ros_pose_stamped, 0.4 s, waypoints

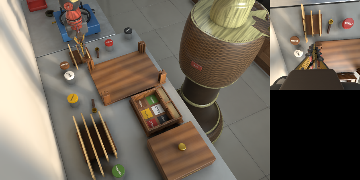R 541 -452 133, 0 -1 -100, -92 40 0, 0. Base. Camera 935 281 917, -42 -40 -82, -69 72 0
pose: {position: {x: 0.5409, y: -0.4518, z: 0.1332}, orientation: {x: 0.550, y: -0.835, z: 0.002, w: 0.003}}
gripper: {position: 0.0000}
base: {forward: 0.0000, left: 0.0000, turn_left: 0.000}

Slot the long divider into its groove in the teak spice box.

pose: {position: {x: 0.5479, y: -0.5615, z: 0.0792}, orientation: {x: 0.550, y: -0.835, z: 0.003, w: 0.003}}
gripper: {position: 0.0220}
base: {forward: 0.0001, left: 0.0001, turn_left: 0.000}
